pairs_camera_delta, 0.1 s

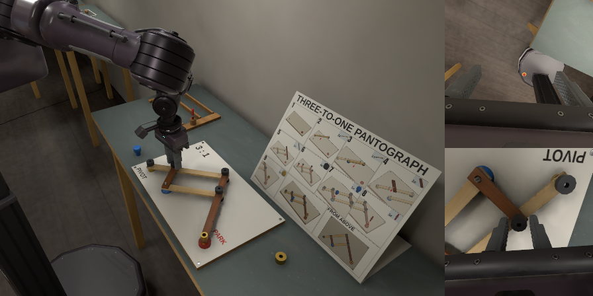R -147 43 1030, 1 80 59, -65 -45 62, 31. L -562 -472 1233, 1 80 59, 79 36 -50, 110. Base. Camera 704, -1 -80 -60

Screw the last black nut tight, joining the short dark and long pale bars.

R: position x=+0 y=+0 z=+0 rotation rx=-0.3 ry=-20.7 rz=-15.3 | L: position x=+0 y=+0 z=+0 | base forward=+0 left=+0 turn_left=+0.0
